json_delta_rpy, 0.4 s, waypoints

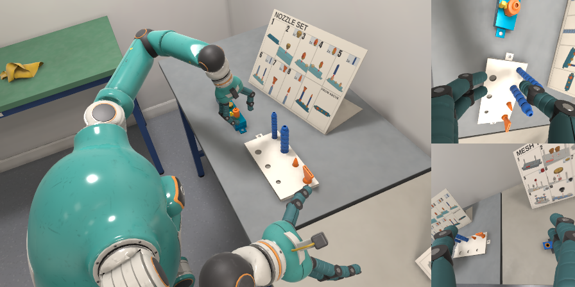R 388 -319 329, 83 25 -50, 2 -91 -42, 126, tips 0 -75 146, 12 74 147, -12 74 147. L 452 215 152, 28 -2 -96, 95 16 28, 45, tips 0 32 145, 12 -30 146, -12 -30 146. Base. Camera 175 -558 885, 15 68 -72, 92 -36 -14

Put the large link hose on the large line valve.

{"right": {"position": {"x": -0.2, "y": -0.1, "z": 0.0}}, "left": {"position": {"x": 34.5, "y": -52.6, "z": 10.1}, "rotation": {"roll": -15.0, "pitch": 6.3, "yaw": 46.8}, "thumb": {"thumb_x": 0.0, "thumb_y": 0.1, "thumb_z": 0.0}, "index": {"index_x": 0.0, "index_y": -0.1, "index_z": -0.1}, "middle": {"middle_x": 0.0, "middle_y": -0.1, "middle_z": -0.1}}, "base": {"forward": -0.2, "left": 0.1, "turn_left": 0.0}}
